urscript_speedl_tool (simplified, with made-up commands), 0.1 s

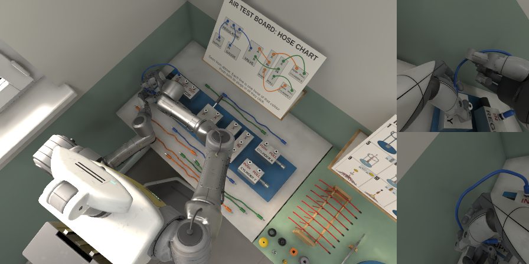R -354 1176 648, -92 38 4, 20 39 90, 7, tips 17 34 122, 18 67 124, 7 47 80, -11 43 71. L -299 1245 625, 60 38 71, 79 -17 -58, 12, tips 16 -31 122, 18 -71 124, 6 -47 80, -11 -44 71. Base. Camera 2036, -7 95 31, 100 7 0

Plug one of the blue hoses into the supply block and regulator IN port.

right: speedl(in_tool([-0.006, 0.000, 0.032, 0.00, 0.00, 0.00]), a=5)
right: rq_move(236)
right: set_thumb([0.000, 0.000, 0.000])
right: set_index([0.000, 0.000, 0.000])
right: set_middle([0.000, 0.000, 0.000])
right: set_ring([0.000, 0.000, 0.000])
left: speedl(in_tool([0.000, 0.000, 0.000, 0.00, 0.00, 0.00]), a=5)
left: rq_move(226)
left: set_thumb([0.000, 0.000, 0.000])
left: set_index([0.000, 0.000, 0.000])
left: set_middle([0.000, 0.000, 0.000])
left: set_ring([0.000, 0.000, 0.000])
set_base([0.000, 0.000, 0.00])
